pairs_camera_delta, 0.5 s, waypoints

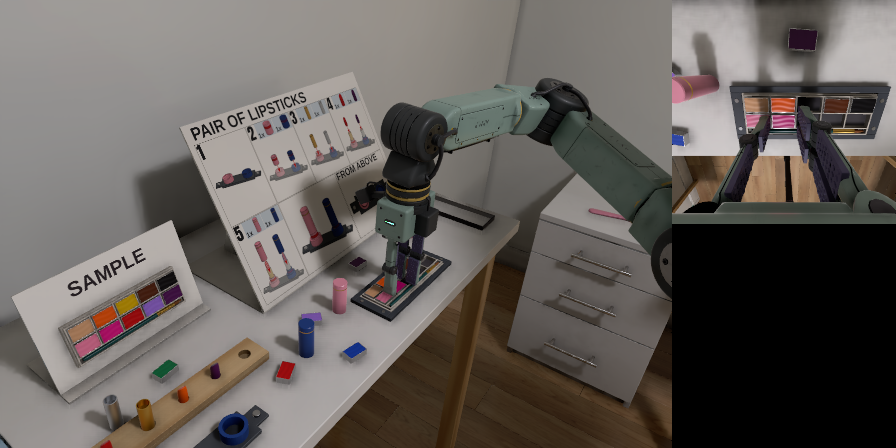R 100 85 839, -2 86 51, 62 -39 68, 35. Base. Camera 529, 2 -86 -51

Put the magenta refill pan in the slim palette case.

position x=-13 y=-20 z=-29 rotation rx=-0.3 ry=+6.4 rz=+3.7 grip=+1 | base forward=+0 left=+0 turn_left=+0.0
